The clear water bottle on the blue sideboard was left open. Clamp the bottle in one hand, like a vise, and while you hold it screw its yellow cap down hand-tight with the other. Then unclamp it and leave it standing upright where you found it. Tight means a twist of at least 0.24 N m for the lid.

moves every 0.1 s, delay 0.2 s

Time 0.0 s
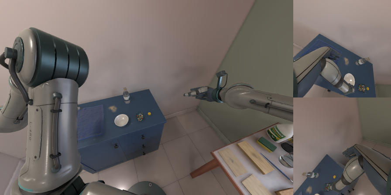C545 R558593350423551538560539570093t515490622i521603619m504605623r487605619l472601598e605532236 L407604337575549545565457437093t515510622i521397619m504395623r487394619l472398598e456523293

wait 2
Ri501500500r500493502l500498501
Ri502500500m501500500r500464501l501481507
Rm502500500r501442485l504457503
Rm502500500r503439464l509440482
Ri501500500r504462462l509452467
Rr503484472l507474470
Rl503493484
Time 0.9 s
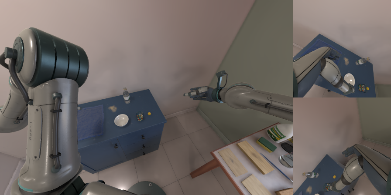C545 R558593350423551538560539570093t515490622i523603619m506605623r490540599l477547595e605532236 L407604337575549545565457437093t515510622i521397619m504395623r487394619l472398598e456523293

hold
Rr500499498l501500498e504504500
Rr500500498e509511499
Re513517499
Rt500502500i500498501m500498500r500500499e514520499 Lt500498500i500502501m500502500r500502500l500502501
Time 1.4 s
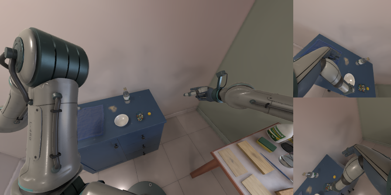C545 R558593350423551538560539570093t515490622i524603619m506605623r491532580l481533572e606533236 L407604337575549545565457437093t515510622i521397619m504395623r487394619l472398598e456523293

R499500502501499500500t500512500i500490503m500488500 L501501502t500491500i500507502m500507500r500509500l500505503
R497499504502498499500t500512500i500490503e503507503 L502503504501500500500t500493501i500503501m500502500r500506500l500504502
R494498507503496498500t500511500i500490503m500489500 L502506508502501500500t500496500i500503501m500505500r500504500
R491499511504494497500t500512500i500489502m500488500 L503508511502501500500t500496500i500502501m500505500r500504500l500503501
R487499517507492496500t500511500i500488501m500488500 L505510514503501501500t500497499i500503501m500505500l500504502
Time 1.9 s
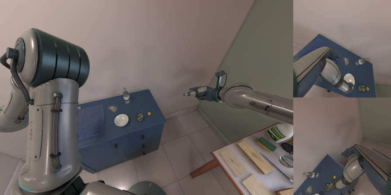C545 R558593351423551538559537571081t515499622i524595622m506596623r492532579l482533571e611539236 L408604337575549545565458437088t515503622i521401621m504400623r488401620l472402601e456523294

R485498522509491495500t500509500i500489500m500488500 L507513517504501501500t500497500i500504501m500504500l500502501
R483498524510491493500t500506500i500492500m500495500 L508515521505501501500t500495500m500502500l500501501
R482499526512491492500t500505500i500499500m500495500 L509517525505501501500t500499500i500501500
R482500527513492492500t500505500i500497500e487501526 L510519527506501501500t500495500i500502500m500502500
R482500528513493492500t500498499m500496499r500500499l501500499e485501526 L511521528506502501500t500502500i500498500m500501500
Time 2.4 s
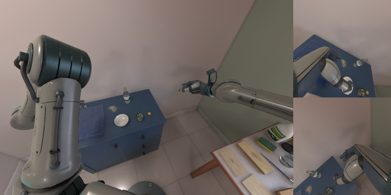C545 R550592362423554533550519585050t515514622i524579623m506580623r492532579l482533571e606540249 L411611347575546547564464432077t515498622i521405622m504405623r488405620l472406602e455528299

R482502529512494491500t500494500i500502500m500499500l501500500 L511521529506502502500t500502500i500501500
R481504529512496490500t500501500i500499500 L510520528506502502500
R483506530513498489500t500503500 L511520528506501501500
R486508531513500489500 L511520528507501501500
R485512530511501488500t500503499i500497499m500498499 L511521529507502501500
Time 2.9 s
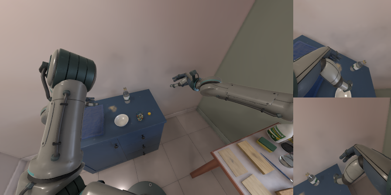C545 R540594376427559536540494591050t515513622i524579623m506577623r492532578l482533571e602546261 L417621361576543548562472427077t515498622i521406622m504406623r488405620l472406602e453536305

R483516528510503487500t501510498i499494499m500494498r500499496l501499497 L510521529506502501500
R483521526508504486500t500499500i499500500m500499500r499500500l501500500 L510521529506501501500
R484525523505505485500t499499501i500503501m500502501l500500501 L511520528506501502500e500525511
R485529519502505484500r500500501 L511520528506502502500e500527511
R485533514500505484500i501501500 L511520528506502501500
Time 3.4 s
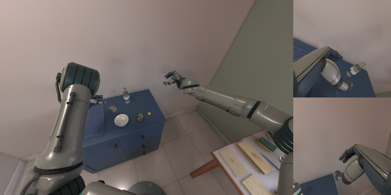C545 R531603393446568550536466587038t516521621i523574623m506574622r491531577l482532569e593565277 L424633378577538551560483422077t515499622i521407622m504406623r488405620l472406602e450550312

R485536509497505485500 L510520528506501501500
R484538505494505486500 L510519527506501501500
R485538500492504486500 L509517524506501501500
R485540496490502487500 L508515520505501501500
R484540491488501488500 L506512517504501501500
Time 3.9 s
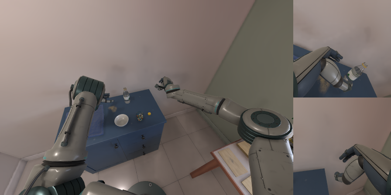C545 R525621399469581550533460585043t515519622i524576623m506576623r491531578l482532570e580568285 L429643392579534552557493418077t515499622i521407622m504406623r488405620l472406602e449562316

R484538488487500489500 L505510514503501501500
R483537485486499490500 L504507510
R482536482485497491500 L503505507501500501500
R481535479485496492500 L502503504
R482532479485496493500
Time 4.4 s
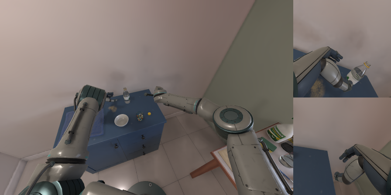C545 R517643393489595530526473593043t515519622i524576623m506576623r491531578l482532570e565572290 L433649401579531552556499417077t515499622i521407622m504406623r488405620l472406602e447572317

R483527480487496495500
R486521483490496496500
R490516487492497497500e493512500
R493510492494498498500
R497505496
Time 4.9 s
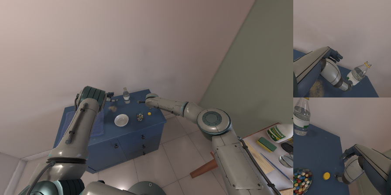C545 R507660380499600504517496599043t515519622i524576623m506576623r491531578l482532570e555579292 L433650402579531553556500417077t515499622i521407622m504406623r488405620l472406602e446573317

hold
hold
R501505500 L506502504
R501512500 L513504509
R500521499 L522507515
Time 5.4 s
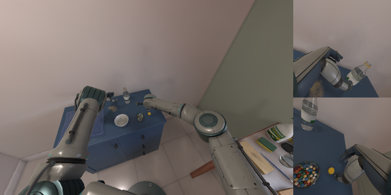C545 R506662379500600500515500599043t515519622i524576623m506576623r491531578l482532570e554580292 L433650402579531553556500417077t515499622i521407622m504406623r488405620l472406602e446573317

R500527498 L528510520
R500529498 L531512521
R501526499 L529511520
R500520499 L524509516
R500514500 L519507513
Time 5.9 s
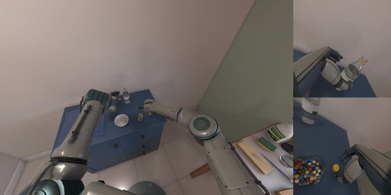C545 R506673378500600500515500599043t515519622i524576623m506576623r491531578l482532570e551587291 L445654410579531553555500417077t515499622i521407622m504406623r488405620l472406602e450577318

R500508500 L513505508
R500506500 L507503504
Rt501500500 L503502503
hold
R501506500 L499501501500500500500
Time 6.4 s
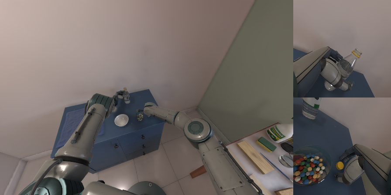C545 R506679378500600500515500599043t514519622i524576623m506576623r491531578l482532570e548591291 L454657417579531553556500417077t515499622i521407622m504406623r488405620l472406602e452583318

Rm501501500
Rt501505500i500495500m500495500 L500501501t500495500i500513502m500505500r500504500l500504502
R500502500 L501502502
R500500501i500495500 L502502502m500505500r500504500l500504502
R500499502t500504500i500495500m500495500 L502502502t500497500i500503500m500505500r500504500l500504501
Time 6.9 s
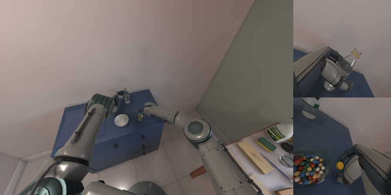C545 R506679378500600500515500599043t515518622i524575623m506576623r491531578l482532570e548591291 L455657417579531553556500417075t515498622i521409622m504407623r488406620l472407603e452583318

Rt500504500i500495500m500495500 L502501501i500499500m500505500r500504500l500504501
Rt500504500i500494500m500495500 Lt500497500i500499500m500505500r500504500
Rt500504500i500494500m500495500 L501500500t500497500m500505500r500504500l500499500
Rt500504500i500494499m500495500 Lt500496500m500505500r500504500
Rt500504500i500494499m500495500 Lt500496500m500505500r500504500l500499500
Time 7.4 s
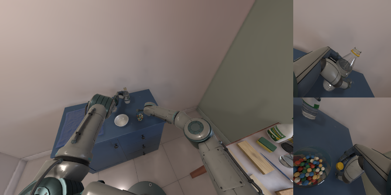C545 R506679378500600500515500599028t515524622i524567623m506567623r491531578l482532570e548590291 L455658417579531553556500417060t515492622i521418623m504416623r488413620l472414605e452583317

Rt500499500i500498500m500495500 Lt500496500m500505500r500505500l500503501
Rt501506499i499499500m500498499l501500500 Lt500496500m500505500r500505500l500504501
Rt501515495i498496499m500495497r500499496l501500497 Lt500497500i500495500m500505500r500505500l500504501
Rt502522493i498492498m500493496l502499496 Lt500497500m500505500r500505500l500504501
Rt501515495i499493498m500493497r500499496 Lt500500499m500501500l500505501
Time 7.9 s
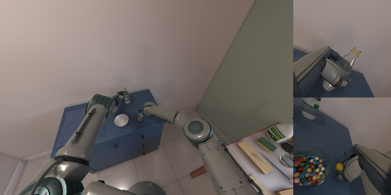C545 R506679378500600500515500599022t515525622i524562623m506562623r491531578l482532570e548590291 L456658417579531553556500417051t515487622i521418623m504423623r488419620l472415605e452583317

Rt501515496i499491498m500490497r500499496l502499496 Lt500491498i500504500m500502499l500506501
Rr500499496l501499496 Lt501482496i500509500m500504498
Rt501516495m499490496r500499496l501499496 Lt501477495i499512500m500506498r500504499
R500497500t502517494r500499496l501500496e504501500 L500498500t500481496m500508498r500505499
R500493500t502519494r500499496l501500497 L500495500t500481496i500508500m500511498r500506499l500502501
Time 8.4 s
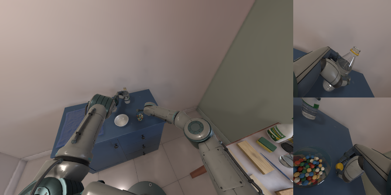C545 R506679378500600500515500599019t515528622i524561623m507563623r492530573l483531564e548590291 L456658417579531553556500417047t516483621i521418623m504425623r488423620l472422607e452583317

R500488500r500499496l501500497 L503490497m500512498l500503501
R500481499r500499496l500500498 L507485493501502500500t501480495
R501475498500495500500t502520493m500490496r500500496 L512481485501503500500m501510498r501505499
R502470497500488500500l500501499 L517479479500504500500e518472498
R504467492500481500500i498492498r500500497l500501499 L524478472500506500500
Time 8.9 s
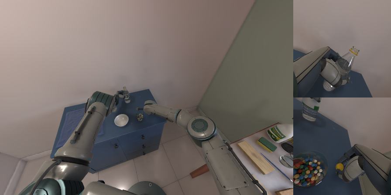C545 R506673378500600500515500599018t515528622i524560622m506562623r492528568l484530559e551587291 L457655415579531552555500416042t515482622i521423624m503426623r487425619l472425608e454579317

R507465487499476500500t502522492m500489495r500500497 L529480467500507500500
R510462480499474500500i498491498e546478491 L532480464500507499500
R512461474500474501500 L532480463500508499500
R515460470500473501500 L532481463500508500500
R516459467500473500500 L532481463500508500500
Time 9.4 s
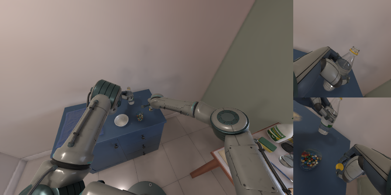C545 R509656373501600500480500598018t515528622i523560622m506562623r492528564l483531557e569574290 L470644399584531544546500411041t516482622i521424624m504427623r488425619l472426608e465562314

R517459466500473500500e543490476 L533483463500508499500e523479485
R517460466499473500500e540498475 L533487462500509499500e514480486
R517461467499473500500e534501476 L533492462500509500500e503480489
R516460467499473500500e529501477 L533496462500508500500t500479495i500504499e497482492
R516460466499473500500e524501478 L534500460500508499500e497486495
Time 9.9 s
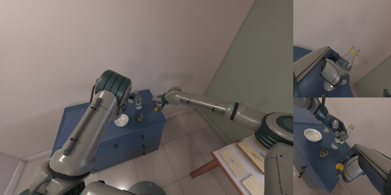C545 R518631354500600501432499573018t515528622i523560622m506562623r492528564l483531557e596565275 L488635377590531531532500405041t516482622i521424624m504427623r488425619l472426608e475547306

R517463465499473500500e520501481 L535503459500509499500e501491495
R518469465498471500500e516503484 L535505460500509500500e496495498
R518476464498468499500e512505487 L534505461500509500500e499496498
R519484463499465499500 L534504461500509499500e505499497
R518491463499462500500 L534505461500508500500e500500500
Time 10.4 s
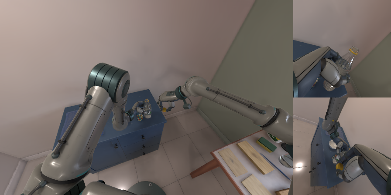C545 R526613337500600501406499535018t515528622i523560622m506562623r492528564l483531557e605566266 L505636357593531519520500402041t516481622i521424623m504426623r488425619l472426608e474543304

R516497467498459500500 L534505461500508500500e500501501
R513500474498457499500 L533504461499508500500
R509501482499455499500 L532505462499508500500e505506500
R506501489499453499500 L532505463500508500500e500507504
R502501495498454499500 L527504468500507500500
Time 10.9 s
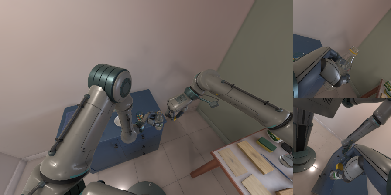C545 R535608319500600501406500465018t515528622i523560622m506562623r492528564l483531557e608569264 L524639335595531505505500400041t516481622i521424623m504426623r488425619l472426608e476543303

R500501499499455499500 L521502475500506500500t499480495m500510497
R500501500499455499500 L515502482500504500500e504505500
R500501500499455499500 L509501489500502499500e497504503
R499503501500455499500e471475513 L504500495e496502503
R498505501500456499500e471466508 L500499498500501500500
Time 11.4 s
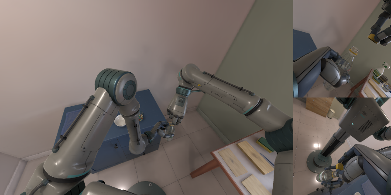C545 R536608316499600500465500406018t515528622i523560622m506562623r492528564l483531557e595565276 L537641319595531494494500400041t515481622i521424623m504426623r488425619l472426608e479546304

R499505500500456499500e474468504
R500505499500457499500e479475501
R501505499500460499500e485482499
R501505500500465499500e491489499
R500504500500473500500e495493499
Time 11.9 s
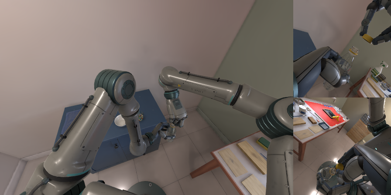C545 R536610316500600500546500411018t515528622i523560622m506562623r492528564l483531557e582550280 L538641317595531493492500400041t515481622i521424623m504426623r488424619l472426608e478546305

R499504500500483500500e498495499
R500503500500492500500
R500501500 L500500500
hold
hold
